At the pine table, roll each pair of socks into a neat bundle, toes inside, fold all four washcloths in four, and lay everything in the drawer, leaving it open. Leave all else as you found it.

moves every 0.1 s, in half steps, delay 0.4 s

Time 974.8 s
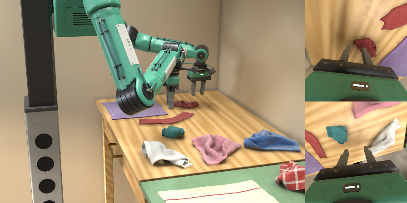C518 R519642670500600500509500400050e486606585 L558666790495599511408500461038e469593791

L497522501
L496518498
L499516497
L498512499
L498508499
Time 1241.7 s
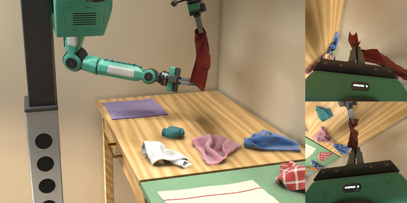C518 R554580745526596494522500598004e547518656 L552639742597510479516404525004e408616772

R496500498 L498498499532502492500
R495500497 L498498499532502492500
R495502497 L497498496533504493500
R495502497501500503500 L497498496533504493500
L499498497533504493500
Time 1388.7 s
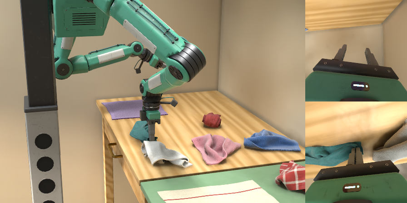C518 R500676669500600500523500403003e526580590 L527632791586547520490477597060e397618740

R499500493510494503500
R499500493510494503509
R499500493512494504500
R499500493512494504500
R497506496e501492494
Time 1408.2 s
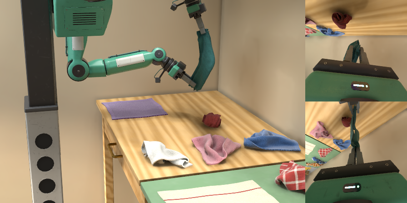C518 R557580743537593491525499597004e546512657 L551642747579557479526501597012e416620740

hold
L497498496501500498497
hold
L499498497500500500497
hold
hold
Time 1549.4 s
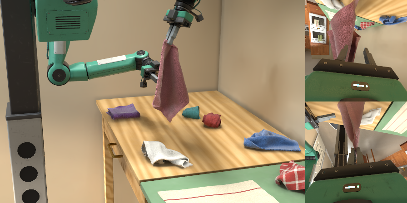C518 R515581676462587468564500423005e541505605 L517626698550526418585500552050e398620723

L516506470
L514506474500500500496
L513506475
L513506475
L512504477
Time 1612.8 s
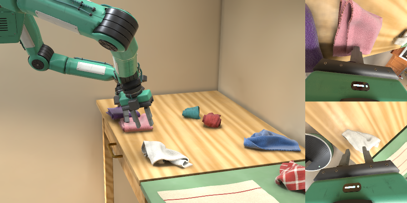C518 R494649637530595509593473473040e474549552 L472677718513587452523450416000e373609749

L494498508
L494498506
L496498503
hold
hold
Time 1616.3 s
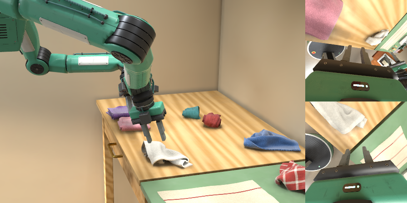C518 R504649602530595509593473474040e485549519 L481654689515582445554446435030e378607719

hold
hold
L497498501
hold
hold
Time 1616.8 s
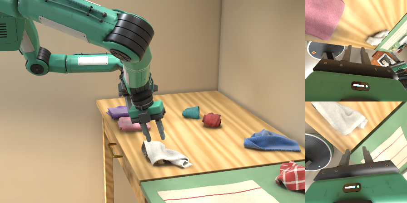C518 R504649603530595509593473474040e485549518 L481654689515582445554446435030e378607720

R501504507503512506500 L493494501495496504503
R501508514506526510500 L487488502492490507504
R503510520507532513500 L484486505491488509500
R500510521509532514500 L484486505491488509500
R501510519509530514500 L485486503489488508500
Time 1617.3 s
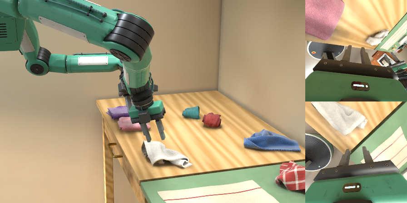C518 R504650604529595509592475471040e485550519 L480654690515581444555446436033e378607720

R501512516507530513503 L485486503488488510504
R501512516507530513500 L485488503488490510500
R501512516509530514500e500514518 L484486505491490509500
R499512515509530514500 L484488505491488509500
R499512515507530513500 L485486503489488508504
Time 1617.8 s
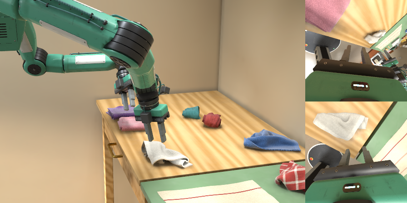C518 R505653609518598509582489444043e484555523 L476651691515577438566445449038e374608720

R500514513507530513500 L485486503489488508500
R500514513507530513500 L485486503491488509500
R499514511503526511500 L485488503490488510500
R498514512498524508500 L485488503488490510504
R498516512496522507500 L485486503489490508500
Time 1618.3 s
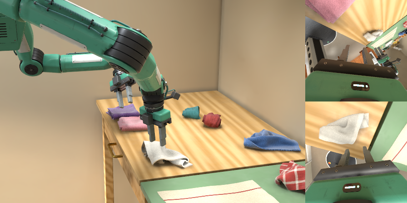C518 R506657614508599511564504423043e483560526 L473647692517572432575446462042e370608720

R498516512499522506500 L485486503489488508500
R499516511499522506500 L485486503491488509500
R498518508498522508500 L485486503491488509505
R498518508498522508500e500512525 L485486503489488508500
R498516508497520505500 L486488501489490508500
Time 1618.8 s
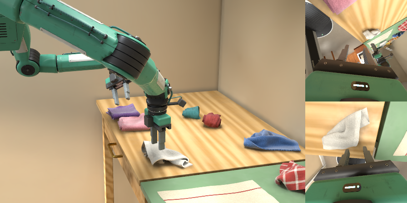C518 R506661617503599510546508411043e483564530 L469645693518567428582450474046e367608719

R497508505498512504500 L491492500494494506500
hold
hold
R499498497501500498500
hold
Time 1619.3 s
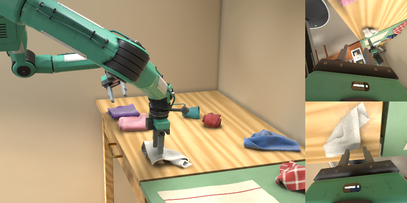C518 R505666620497600508526509404043e482568536 L466642694521562424588455488051e362609719

hold
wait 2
R499498497
L499498497
R499498497
L499498497
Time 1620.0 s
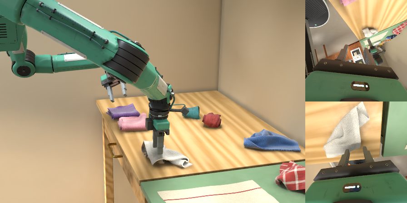C518 R506666620498600508526509404043e482568536 L466642694521562424588455487051e362609719

hold
hold
R497510494
R494524490500500500497
R492528489
R496524491
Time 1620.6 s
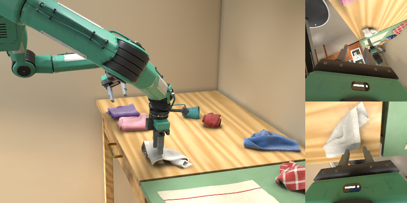C518 R506666619498600508526509404043e482568536 L466642694521562424588455487051e362609719

R498522495
R497522496
R496518498
R498516499
R498514499
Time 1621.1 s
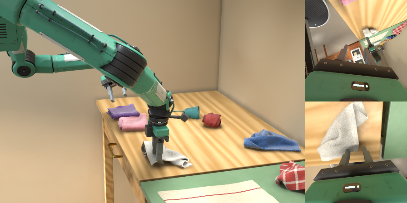C518 R505672618498600508526509404040e480570536 L466642694521562424588455487051e362609719

R498514499
hold
hold
hold
hold
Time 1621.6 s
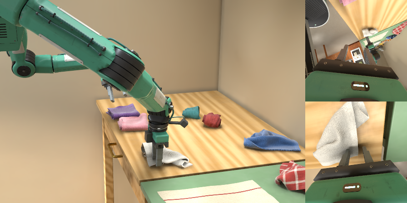C518 R505677618498600509526509404040e479573538 L466642694521562424588455487051e362609719

hold
R499502497
hold
R496502498
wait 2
R499504497
R499504497500500500495
R496502498
R497502501
R496502503497500501495
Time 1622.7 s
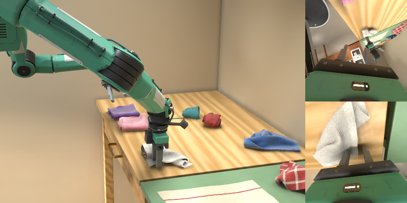C518 R505678618498600509526509404041e478574538 L466642694521562424588455487051e362609719

hold
R496502503498500499495
R495502504
R495502504500500500495
R495502504
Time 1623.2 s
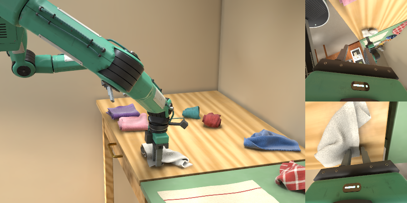C518 R505678619497600509526509404031e478574539 L466642694521562424588455487051e362609719

R496502503500500500495
R495502504
R495504504498500499495
R495502504
R495502504500500500497
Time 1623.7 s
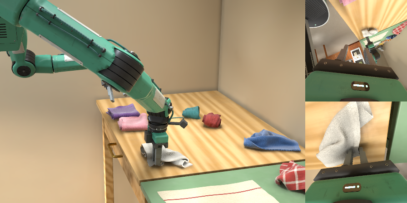C518 R504678620498600509526510404016e478575540 L466642694521562424588455487051e362609719

R495502504
R496502503499500502497
hold
hold
hold
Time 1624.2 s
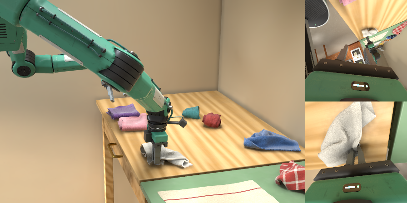C518 R504678621498600509526509404011e478575541 L466642694521562424588455487051e362609719

R497502501500500500497
R497502501500500500505
R496504498500500500505
hold
R496502498
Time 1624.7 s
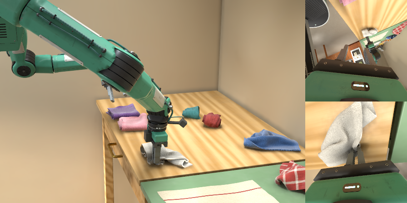C518 R504678622497600509526509404009e478575541 L466642694521562424588455487051e362609719

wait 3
R498488499
R497472501498500499500
R497462501
R499460502
R499458502500500500505
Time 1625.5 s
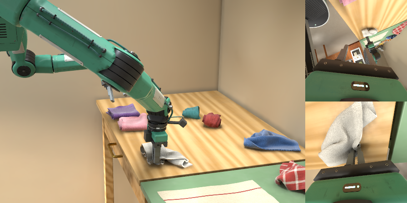C518 R504677622497600509526509404009e479575541 L466642694521562424588455487051e362609719

R499460502
R500462500500498500505
R500462500e510478494
R499460502500500500505e512476495
R497462501
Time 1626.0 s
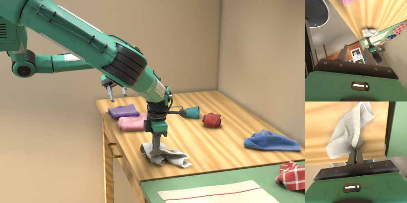C518 R504667622498600508526508404004e481570538 L466642694521562424588455487051e362609719

R498476499
R498492499
hold
hold
hold
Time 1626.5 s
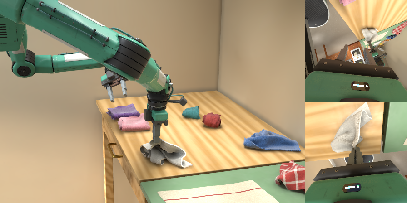C518 R504658623498600508526508404003e483566536 L466642694521562424588455487051e362609719

R499462506499492497500 L496496495495496504500
R502428513497484496500 L492492494492494507500
R503412515495480497500 L490490493489492508500
R500416513496480500500e521454511 L492490494491492509500
R500418513496480500500e519452510 L494492494491492509500
R499422511496480498500e517458511 L494492494491492509500
R497424510496480498500e515460510 L492492494490492510500
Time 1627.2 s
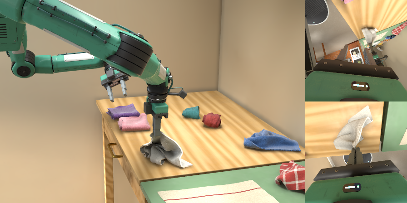C518 R504648625499600506534506406003e486560536 L465641693521559422590457492051e361610718

R495426509495480497500 L493490492491492509500
R495428509494480499500 L493490492491492509500
R495430509493480501500 L492490494491492509500
R494430508492480502500 L492492494489492508500
R491428504489480503500 L492492494489492508500
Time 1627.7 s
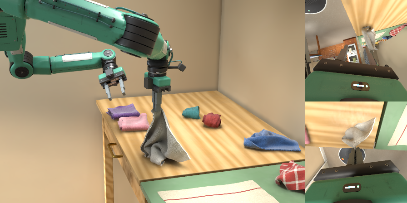C518 R504627628500600502551502414003e490547538 L464639692522554419594466503051e360610716

R487426502486480504500e511456526 L493490492491492509500
R483426502486478504500e511452531 L493490492491492509500
R481430501486478504500e508456527 L492490494491492509500
R479434500488480505500e506464523 L492490494491492509500
R478438499488480505500e505464525 L492490494490492510500
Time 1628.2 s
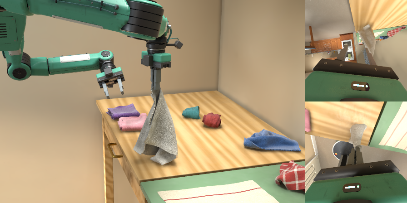C518 R503608630499600494566496425003e493537543 L462637691524548416596474513051e358611714

R477444497486480504500 L493492492490492510500
R475454496486480504500 L495492493491492509500
R474462498488480505500 L495490493491492509500
R475472496487482507500 L492490494491492509500
R473480495488484510500e502474526 L492492494489492508500
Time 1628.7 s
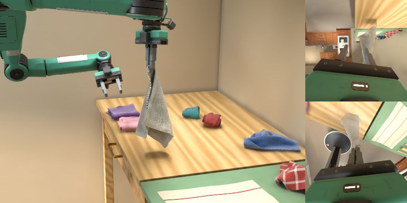C518 R498591631498598482579490440003e495526549 L461635689527542414596484522051e355612712

R469486495488486510500e498460526 L493492492489492508500
R467486494489486512500e499458524 L493490492491492509500
R464488492489486512500e498464526 L494492494494494506500
R460488490489488512500e498474521 L496494495495496504500
R456492490489488512500e497478523
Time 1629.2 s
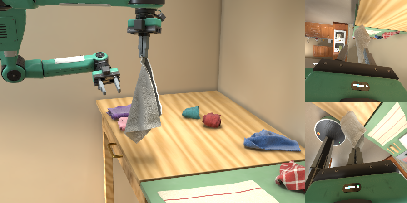C518 R492584630497596471588489454003e495521554 L460633688530537412595493530051e353613710

R456492490489488512500e495470527
R454494489489486512500e493462530
R455494487489488512500e492466532
R471496491492492507500e495480518
R488498493
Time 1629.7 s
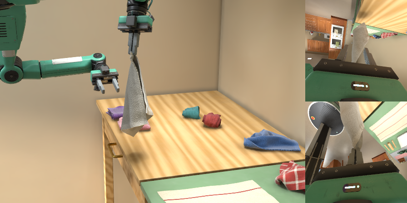C518 R481581628491590458594495468003e494510561 L459632687532534412594500535051e351613708

hold
hold
R499498497
R498498499
hold
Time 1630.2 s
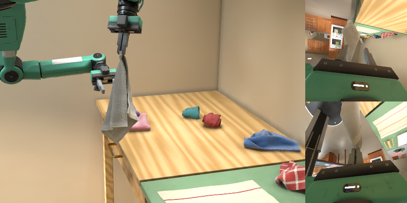C518 R473581626488587451597499475003e493505565 L459632687532534412594500534051e351613708

hold
hold
hold
hold
hold
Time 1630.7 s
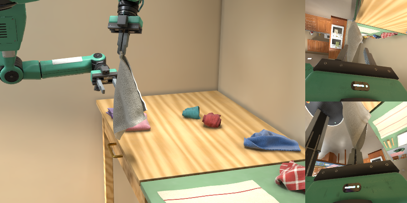C518 R473581626488587451597499475003e493505565 L459632687532534412594500534051e351613708

hold
hold
hold
hold
hold
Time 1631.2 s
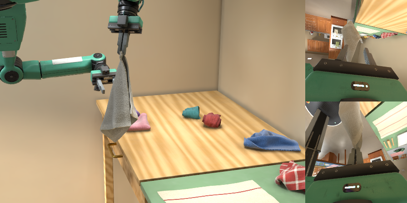C518 R473581626488587451597499475003e493505565 L459632687532534412594500534051e351613708

hold
hold
hold
hold
hold
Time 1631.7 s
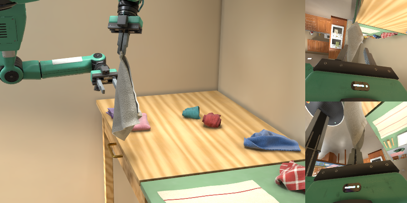C518 R473581626488587451597499475003e493505565 L459632687532534412594500534051e351613708

hold
hold
hold
hold
hold
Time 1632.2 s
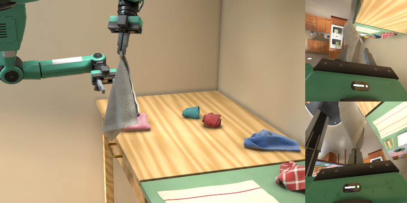C518 R473581626488587451597499475003e493505565 L459632687532534412594500534051e351613708

hold
hold
hold
hold
hold
